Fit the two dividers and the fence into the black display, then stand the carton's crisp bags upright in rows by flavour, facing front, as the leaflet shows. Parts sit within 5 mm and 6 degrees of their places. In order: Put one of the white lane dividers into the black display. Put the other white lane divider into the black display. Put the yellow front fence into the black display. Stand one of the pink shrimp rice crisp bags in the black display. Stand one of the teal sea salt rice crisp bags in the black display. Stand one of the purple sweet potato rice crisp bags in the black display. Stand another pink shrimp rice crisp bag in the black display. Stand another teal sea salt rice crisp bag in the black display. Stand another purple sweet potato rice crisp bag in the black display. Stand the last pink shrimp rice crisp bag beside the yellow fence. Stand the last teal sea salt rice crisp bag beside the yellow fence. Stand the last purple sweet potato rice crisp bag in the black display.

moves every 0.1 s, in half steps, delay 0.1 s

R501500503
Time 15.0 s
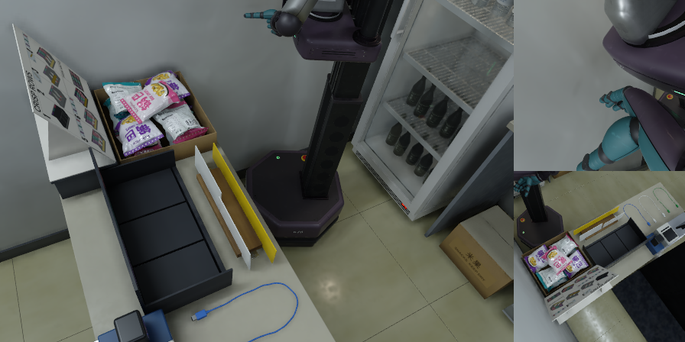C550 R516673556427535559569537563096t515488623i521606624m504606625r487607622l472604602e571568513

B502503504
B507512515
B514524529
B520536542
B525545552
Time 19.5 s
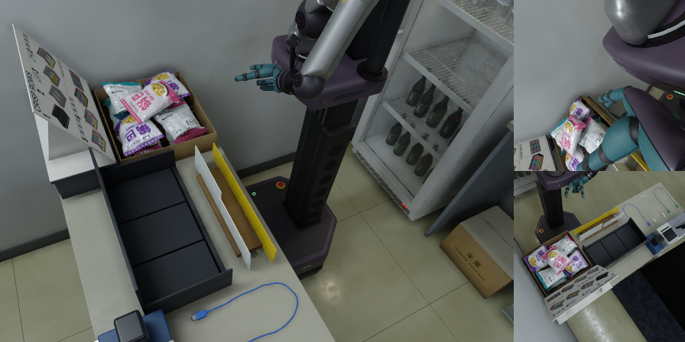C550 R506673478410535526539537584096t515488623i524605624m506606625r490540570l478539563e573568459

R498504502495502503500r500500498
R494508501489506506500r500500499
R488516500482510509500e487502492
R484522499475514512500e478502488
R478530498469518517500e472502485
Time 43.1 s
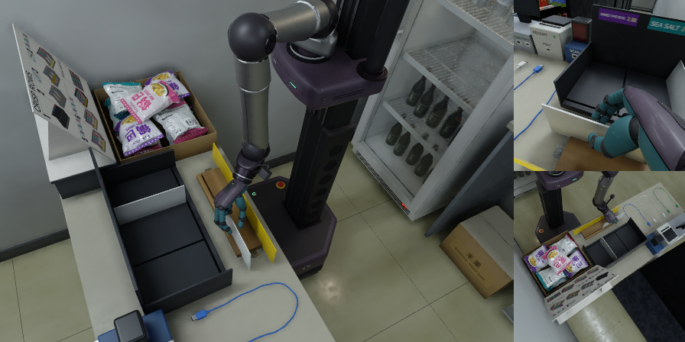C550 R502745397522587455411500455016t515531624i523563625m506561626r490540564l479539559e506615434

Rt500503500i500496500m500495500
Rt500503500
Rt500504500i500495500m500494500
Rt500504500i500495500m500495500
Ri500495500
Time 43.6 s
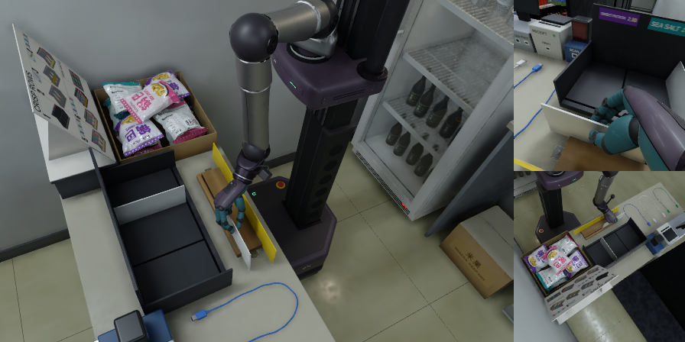C550 R502745396521587456411500455006t515535624i523558625m506555626r491540563l479539559e506615434

Rt500504500i500495500m500500499
Rt500501500i500499500m500498499
Rt500505498i500498499m500496498r499500502
Rt501508497i499497498m500493497r499501499l500500498
Rm500494497r500500497
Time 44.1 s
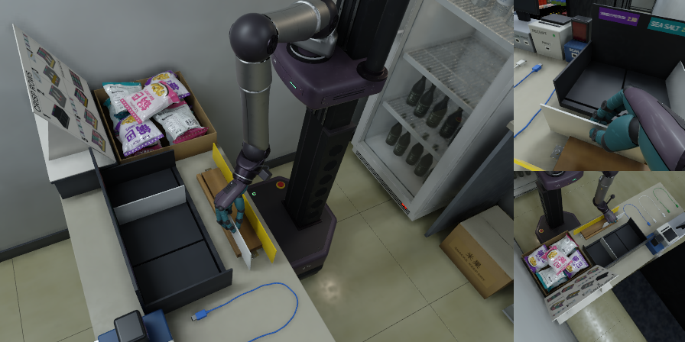C550 R502746397522587456410500455000t515538624i524553625m506552626r490540563l479539559e506615434

Rt501508498i499496499r500501497l501501498
Ri499497499m499495498r500501497l501501498
Rl501501498
R501494504t500511496r500501497l500500498
R501472504t500512496l500500498
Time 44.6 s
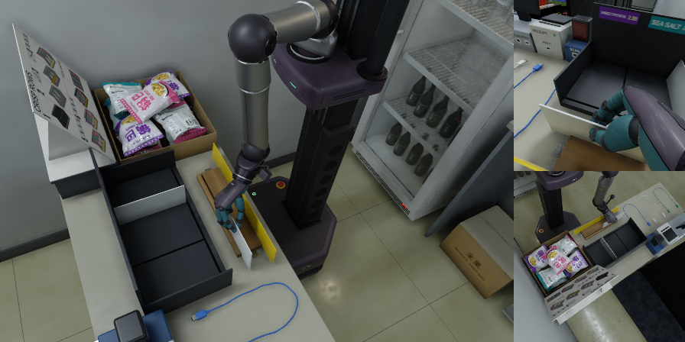C550 R502746397522587456411500455000t516537624i523552625m506551625r490542559l479541555e506616434

R494450501498504500500r500501498l500500498
R482432497498510500500t500507498i500498499m500495498l500501498
R472440495500520500500
R464462496500532500500t501508498i500497499
R462484495500540500500t501510497i499496499l500500499
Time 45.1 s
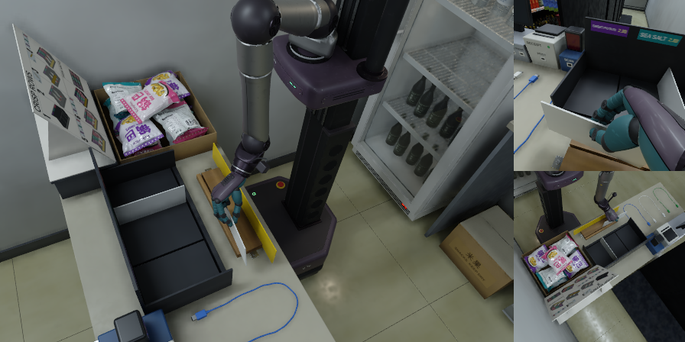C550 R499736396519587454407500462000t515538624i524553625m507551626r490543556l478542552e507607437

R460498495500546500500t501511496m499494497
R460500495500546500500
R460502497500548500500t500510496r499500499
R460502497500548500500i499495498e539506477
R460502497500548500500
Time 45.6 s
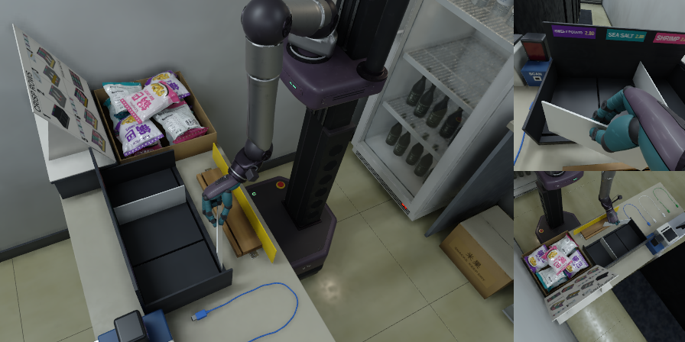C550 R489736394503586450400501495000t516538624i523553625m506551626r490543556l478541551e512605434

R460500495500548502500
R460502495500548500500
R460502495500548500500
R460502495500546500500
R462502495502546500500
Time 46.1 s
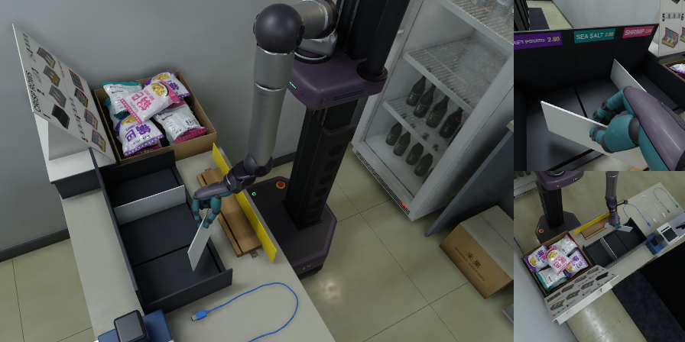C550 R479736393485586452405501530000t515538624i523552625m506551626r489543556l478541551e519607430

R460502495502548500500
R460502495500548500500
R460502495500548500500
R458502494500548500500
R460502495500548500500
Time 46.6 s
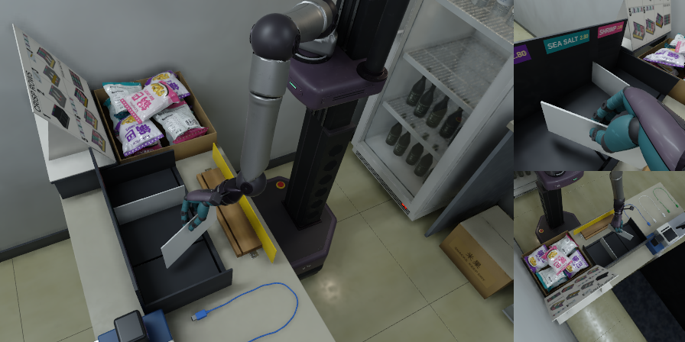C550 R470737391469587460421500561000t515538624i523552625m506551626r489543556l478541551e517612429

R458502494500548500500
R461502493500546500500
R461502493500544500500
R467502494500538500500
R474500497500530500500
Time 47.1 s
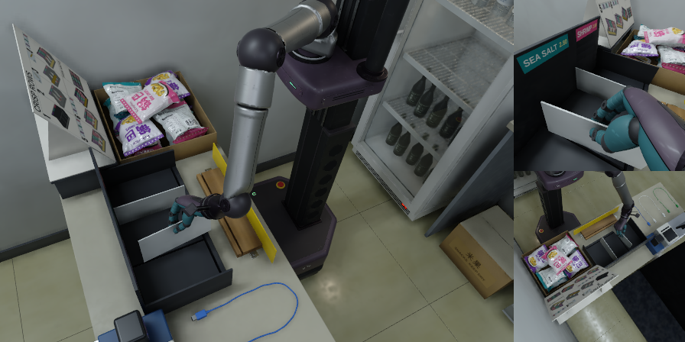C550 R461738390458587473447500585000t515538624i523552625m506551626r489543556l478541551e511621429

hold
hold
hold
hold
R495506485508498501500
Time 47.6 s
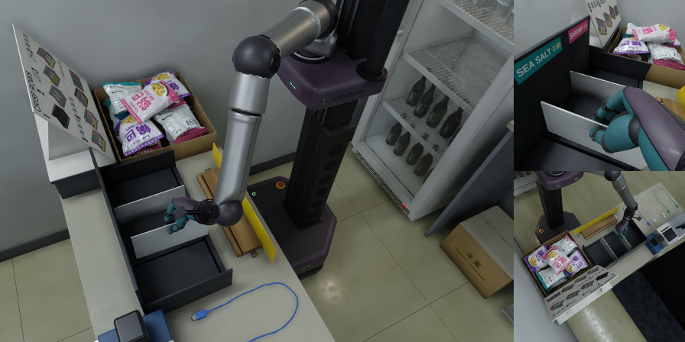C550 R458738390455587478455500589000t515538624i523552625m506551626r489543556l478541551e509625429

R489512470516496503500
R488516465518496503500
R491516472513498504500
R494516487508498503500
R499518496
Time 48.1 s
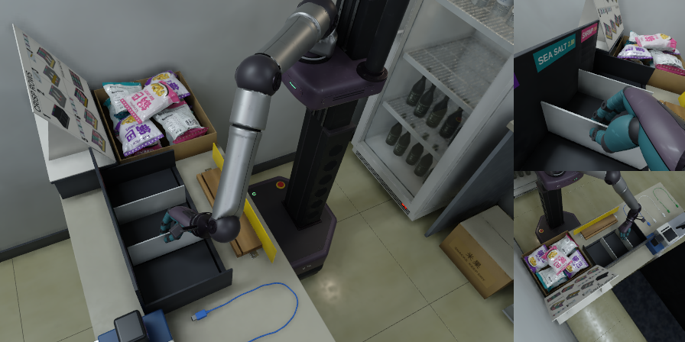C550 R456741384454588486454491588000t515538624i523552625m506551626r489543556l478541551e511635427

R500522502
R502524502
R502520502
hold
hold
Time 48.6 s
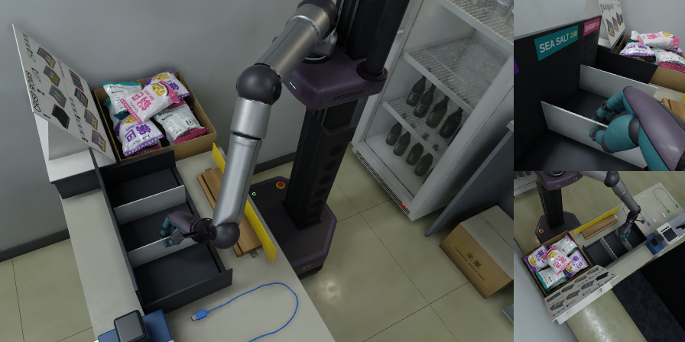C550 R455746384454587486453489588000t516538624i523552625m506551626r489543556l478541551e512641426

hold
R501502504t499508497i500498499m500496498
R501500504t500503499i500499499m500499499
Rt500499500i500501500m500501500
R501494504t500499500
R503474505t500497500i500503500m500503500
R505452505t500499500i500501500m500501500
R508430503t500492500i500509500m500511500r500499501l500499501
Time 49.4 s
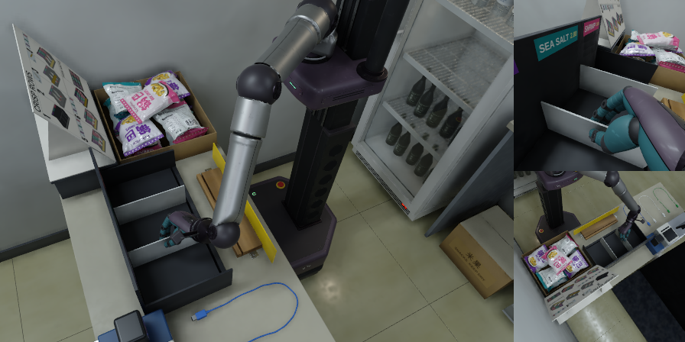C550 R456745384454588486453490588002t516536624i524554625m506553626r489543556l478541551e511640426

R509422506t500494500i500507500m500509500r501497503l500499504e504432503
R509430506t500488500i500514500m500515499r500498506l500499503
R507446505t500492500r500499504l501499506
R506468503m500507500r500500503l501500503
Rr500500502l500500503
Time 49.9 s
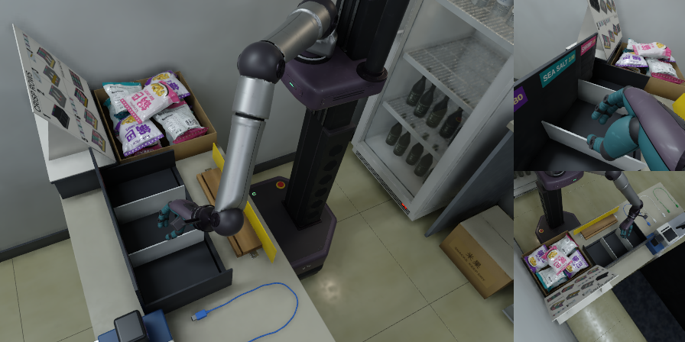C550 R457731384454587486453490588027t516525624i524568625m507568625r490540561l478540555e512626428

Rr500500502l500500502
Rr500500502
Rr500500502
Rr500500502
R508498512502494498500r500500502
R522496526503480496500r500500502l501499501
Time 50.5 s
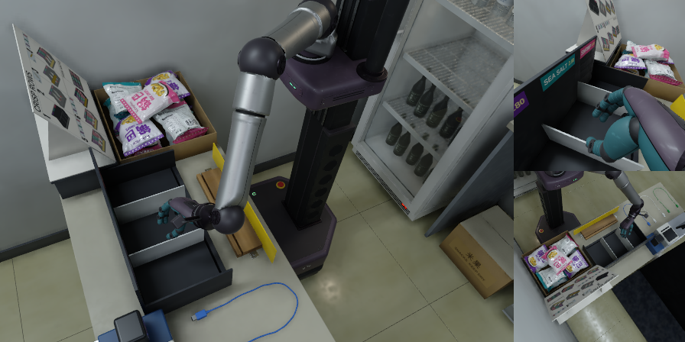C550 R457729384454588486453490588032t515523624i524570625m507570625r490540565l478540559e512625428

R535492541505468497500i500501500m500501500
R544490549505460495500
R548490549507456495500t500499500
R548492551507456493500
R548492551507456493500i500501500
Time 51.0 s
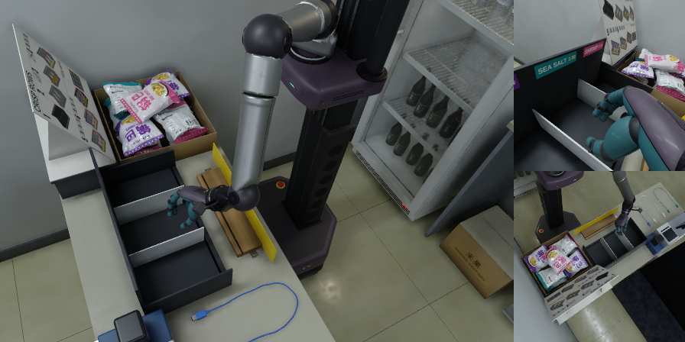C550 R465728392461590478432488572033t515523624i524571625m507571625r490540566l479539560e514613430

R548492551507458493500e526446511
R548492551507458495500m500501500
R548494551507458495500
R548498551507456495500
R546500551507456493500
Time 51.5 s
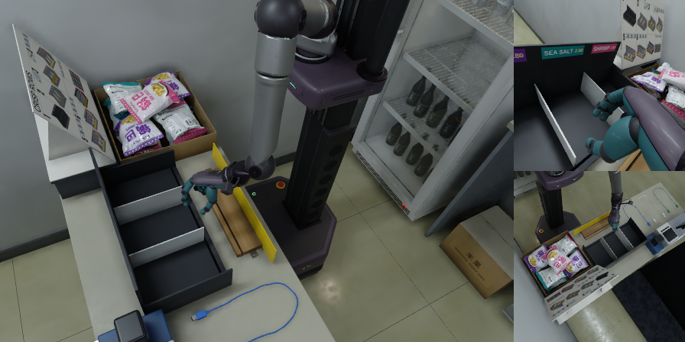C550 R476727402473592473412488546035t515522624i524572625m507572625r490540566l479539560e519601433

R546502549507456493500t500499500i500501500
R548506549507458493500
R548508549507458495500
R548512549507456495500
R546514549507456493500m500501500
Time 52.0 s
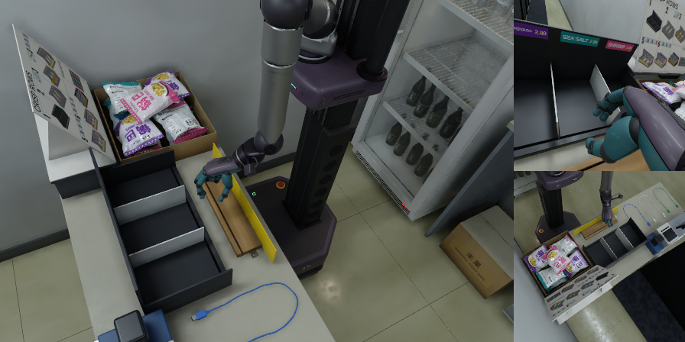C550 R487728412486595471402490515036t515521624i524573625m507572625r490540566l479539560e521596435

R546516549507456493500
R546516549507456493500
R548516547507456493500
R548518547505456493500t500499500
R548518547505458493500
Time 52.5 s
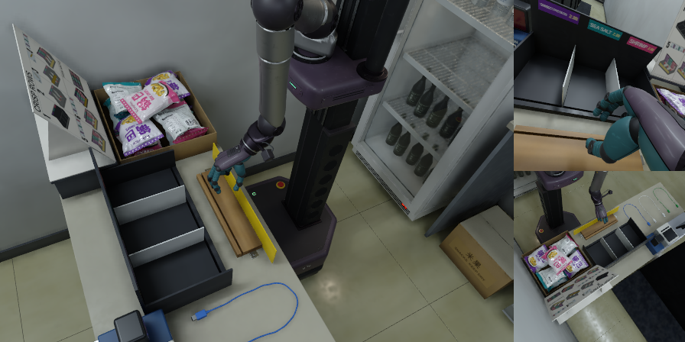C550 R497732422500597475402495482037t515521624i524573625m507573625r490540566l479539560e517597436

R545516545505460495500
R541514540505464495500
R531510530503474496500
hold
R506502509500494498500
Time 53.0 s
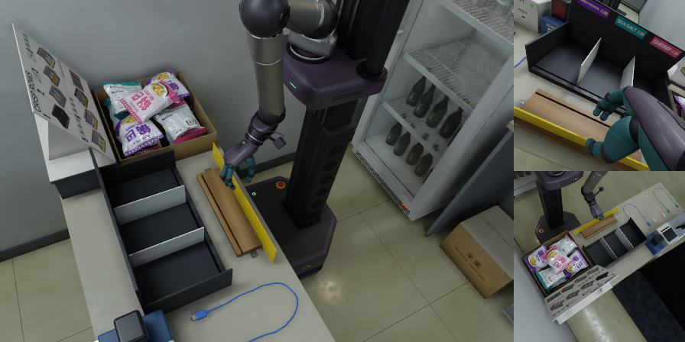C550 R506736430509597479410500457037t515521624i524573625m507573625r490540566l479539560e511602437

hold
hold
hold
hold
hold
R502524500
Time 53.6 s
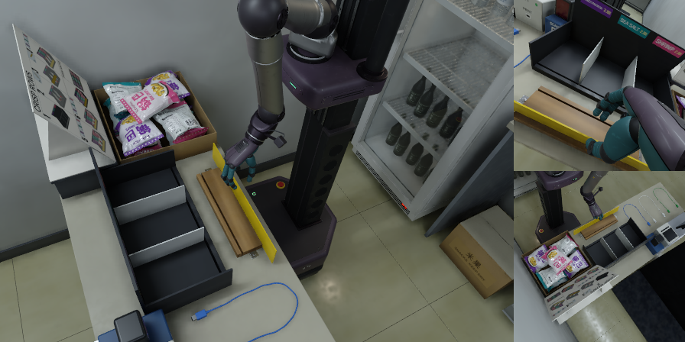C550 R506736430510597480410500456037t515521624i524573625m507573625r490540566l479539560e510602437

R502550500m500499500
R502568500t500504500i500498500m500497499r500500499l500500499
R502570500t500503500i500497500m500497500r500501500l500501500
R502562502t500503500i500499500m500498500r500500499l500500499
R502550502t500503500i500496500m500496500r500500501l501500500
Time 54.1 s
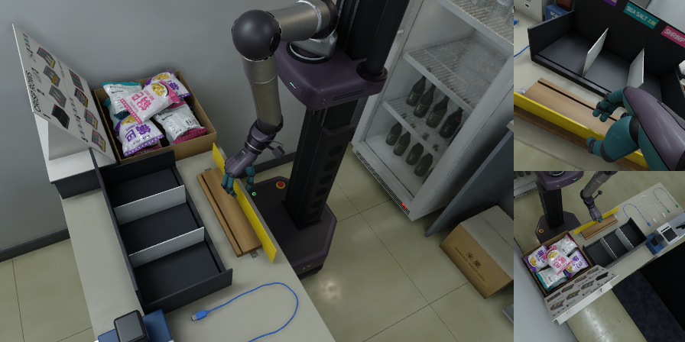C550 R506747430511597480410500456032t515523624i524571625m507570625r490540566l479539559e508613433

R502532502t500510500i500489500m500488500
R502516502m500488500
Rt500510500m500495500
Rt500502500i500495500m500497500
Rt500502500
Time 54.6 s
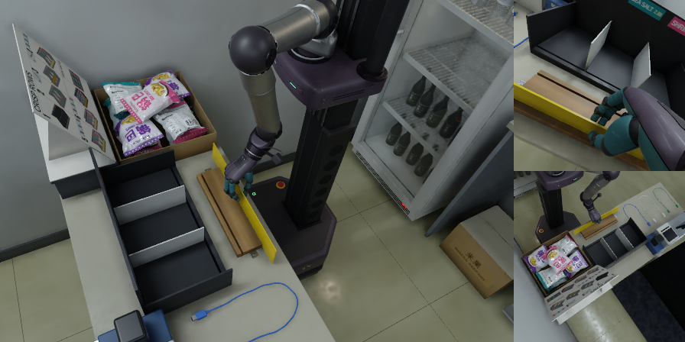C550 R506753430510597480410500456011t515534624i524560625m507560625r490540566l479539559e506621432

Rt500503500i500495500m500495500
Ri500495500m500494500
Rt500504500i500495500m500494500
Rt500504500i500495500m500495500
Rt500502501
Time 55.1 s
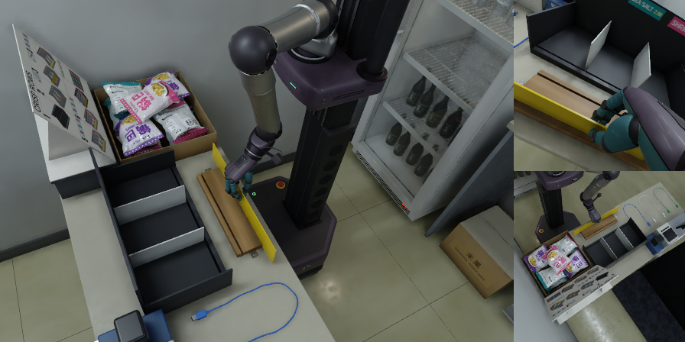C550 R506753430510597480410500456002t515537624i524554626m507554626r490540566l479539559e507621432

Rt500503499i499498499m499498499r500500499
Rt501508497i498497498m499496497r500500497l500500498
Rt501509496l500500497
Rt501510497i499495499m500495498r500500497
Rr500500497l501500497
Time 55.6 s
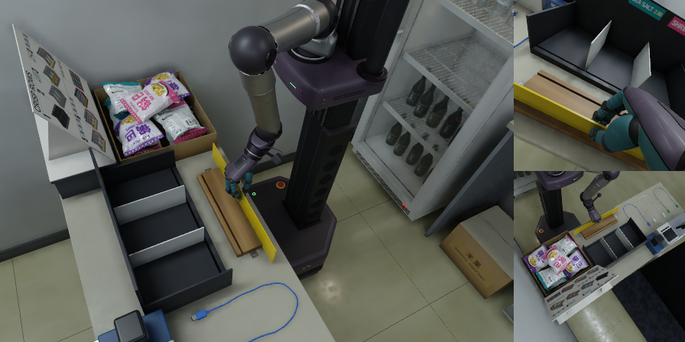C550 R506753430510597480410500456000t515538624i523552625m506552625r490540564l479539557e507621432

Rr500500497
Ri499495498r500500497l501501498
Rr500500497l500500498
hold
R502496502t501511496m499495497r500501497l500500498e509496496
R502480502t501512496i499495498m499494497
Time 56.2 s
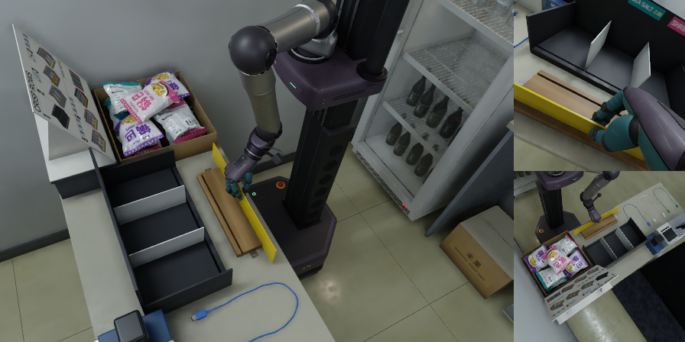C550 R506753430510597480410500456000t515538624i524551626m507552626r490540559l479539554e507621432

R498460502
R489440496r499501499l500501499
R474434489
R444454473r500501499
R418480459
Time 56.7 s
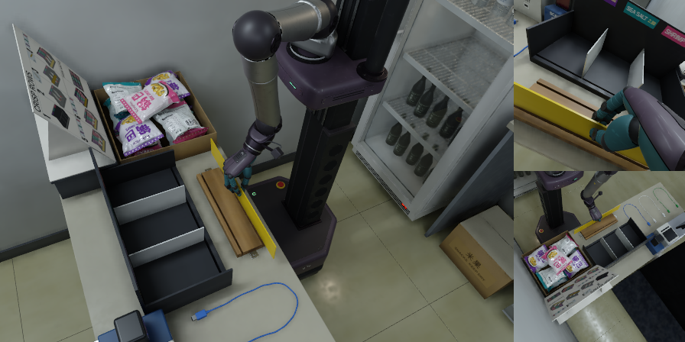C550 R505746429510597480410500456000t515538624i524552626m506552626r490541557l479540552e508612434

R399502451r500501499l500501499
R399508451
R418508461
R440506471
R466502486
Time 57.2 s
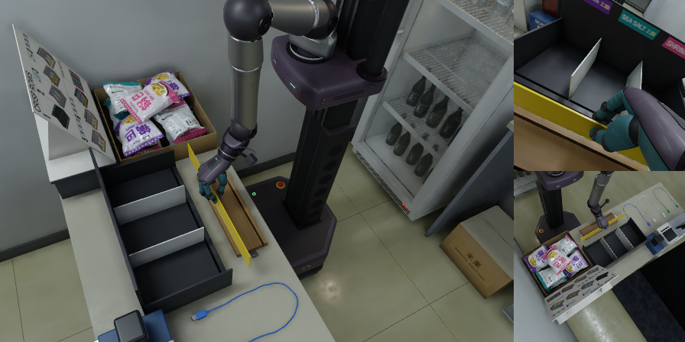C550 R486744419511597480410501456000t515538624i524552626m506552626r490542556l478542551e502607440

R485500495
hold
hold
hold
R485506495499500504500
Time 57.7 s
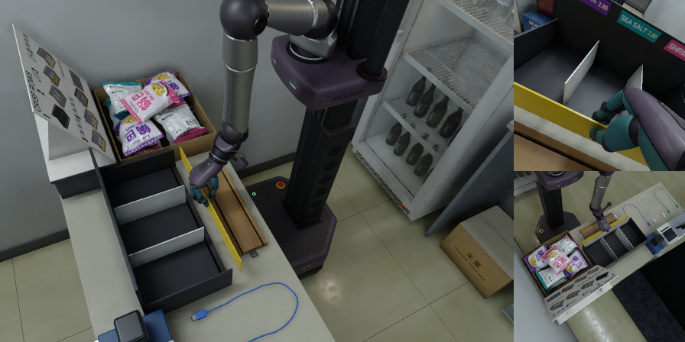C550 R481744417511597480410500456000t515538624i524552626m506552626r490542556l478542551e501607441

R470514486497502508500
R459516480497502508500
R459512480
R466510486
R475508491
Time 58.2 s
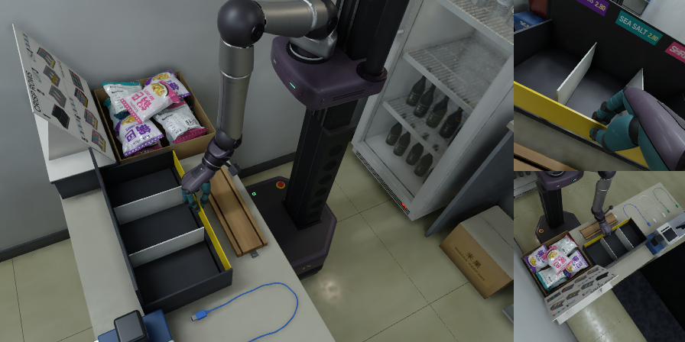C550 R474747414507597478410497457000t515538624i524552626m506552626r490542556l478542551e500611440

R487512496
R496516499
R500522502
R502522502
R502518502
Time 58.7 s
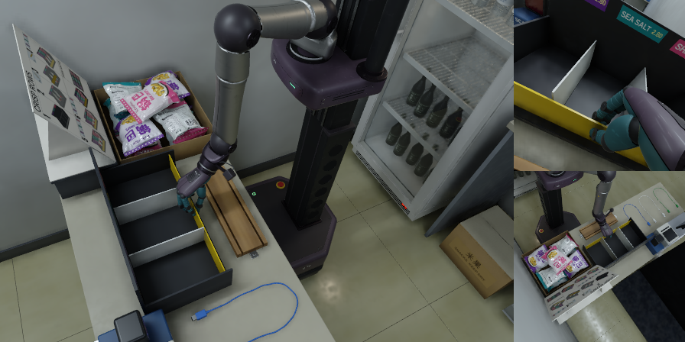C550 R472751413507597478410497457000t515538624i524552626m506552626r490542556l478542551e498614440

hold
hold
hold
R502500502t500506498i499497499m500497499
R502498502t500499500i500500501m500499500
Rt500498500i500502500m500502500
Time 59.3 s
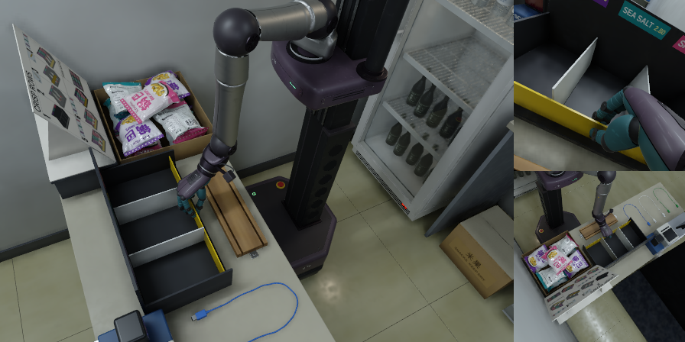C550 R472752413507597478410496457000t515538624i524552626m506552626r490542556l478542551e497617440

R502494502t500499500i500501500m500501500e507496495
R501474504t500498500i500504500m500503500
R501450504t500501500i500501500m500501500
R499426506t500488500i500516501m500514500r500499502l500499501
R499416506t500495500i500506500m500507500r500498506l501498505
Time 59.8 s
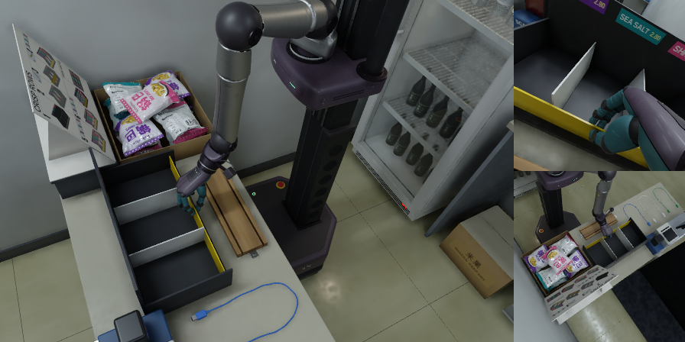C550 R472747413507597478410496456004t515535625i524555626m506555626r490542556l478542551e499613440

R499412506t500484499i499515499m500517499l500499504
R499416506t500498500i499502499m500503500l500499503
R499430504t500487500i500514500m500513500r500500502l500500502
R501448504t500491500i500512500m500511500r500500502
R501470504r500500502
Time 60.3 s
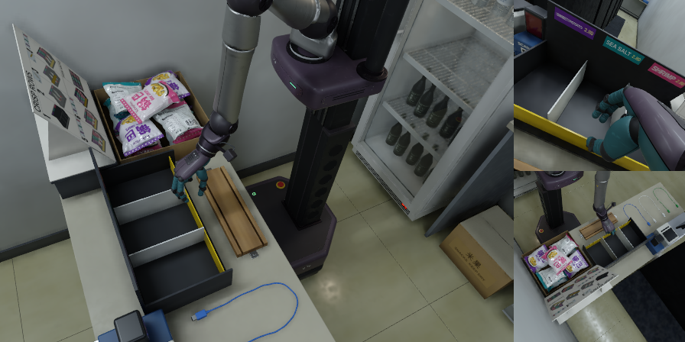C550 R471731413507597478410496457036t515521625i524571626m507572626r490540562l478540556e503596446

R502484502r500500502l500500502
Rr500500502
Rr500500502
Rl501500501
Rl501500501
Rt500498501i500503500
Rt500487501i500516498m500509500r500500506l500499502
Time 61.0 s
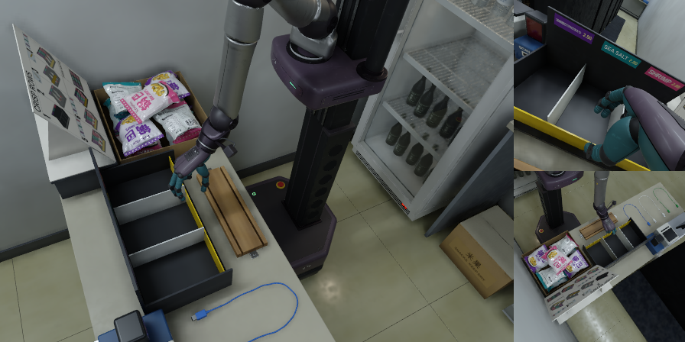C550 R471728413507597478410497457050t515514624i524579626m507580625r490540566l479540559e505593448

Rt498470496i499533492m499524496r498509529l500500517
Rt498459487i498541485m498541488r495544548l497518540
Rt500463483i498535484m498540485r495578537l492560540
Rt501476485i498520488m498525488r495577512l489581512
Rt502490492m499513492r501552491l493568487
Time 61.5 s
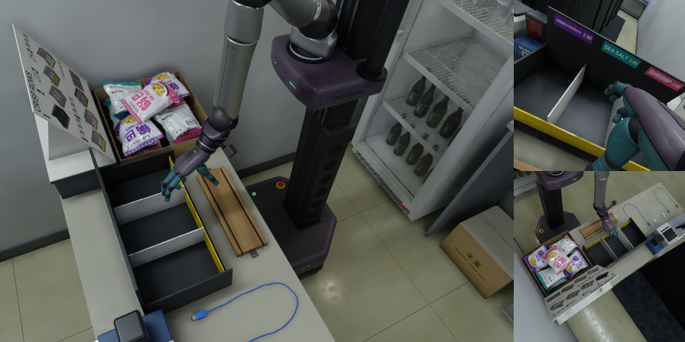C550 R471728413507597478410497456096t514470613i522625611m505622614r485594617l474573606e505593448

Rt501496496r503521491l498534479
Ri500501499r503509495
R493494517504506499500t500501500i500500501m500501500r502503499
R482484543511516498500t500501500m500500501
R469474570517526495500t500502501i500499501m500499500r500499502l501499501
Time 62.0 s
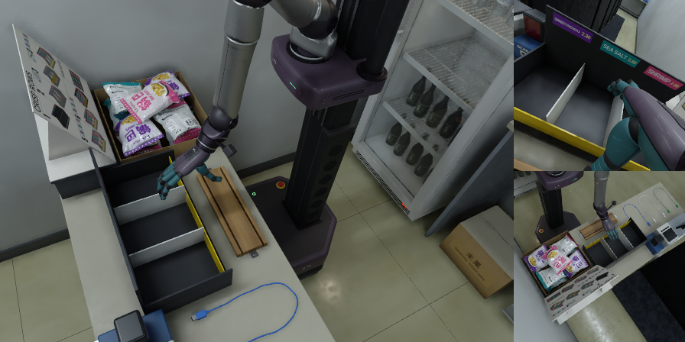C550 R471727415507598480409497458096t515464607i521630607m504630609r487630605l469624584e505593448

R463468589521534494500t500505503i500497502m500497501
R458464596524536492500t500501501m500499501r500497502l501498502
R458464598526538493500t500502502i500496502m500499501r500498501
R456464598528538493500t500500501i500499500m500501500r500497502l501499502
R456464598528538493500t500501501i500498501m500499500
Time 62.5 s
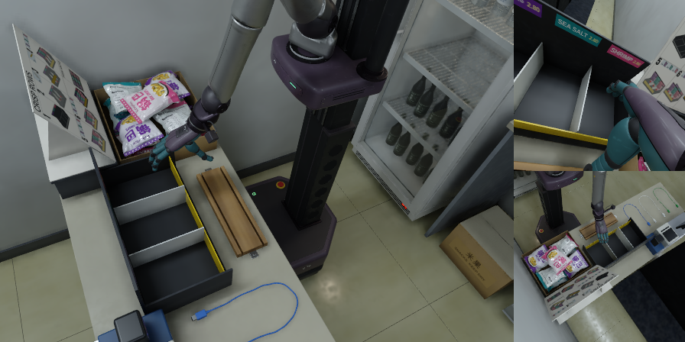C550 R463722432508599492402506479096t515467609i521626610m504628610r487628607l470622587e512585449

R454464597528538493500t500500501i500498502m500496503r500498502l501498502
R454462597526538493500i500502499m500499500
R454464597526538493500t500504503i500501500m500499501r500498502l500499501
R454464597527538495500t500503502i500500501m500499501
R453466599528538493500t500502501i500498501m500499501r500498502l500501499
